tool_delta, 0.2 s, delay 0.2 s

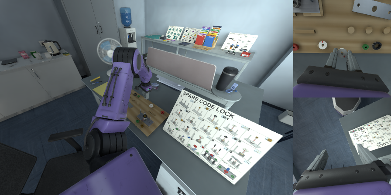R 433 166 9, 0 100 0, -56 0 83, 94. L -7 556 635, 1 100 0, -57 0 82, 30. Base. Head 56 42. Camera 627, 0 67 74, 100 0 0

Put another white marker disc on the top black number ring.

R499500500 L522469456500501417497 B500500500
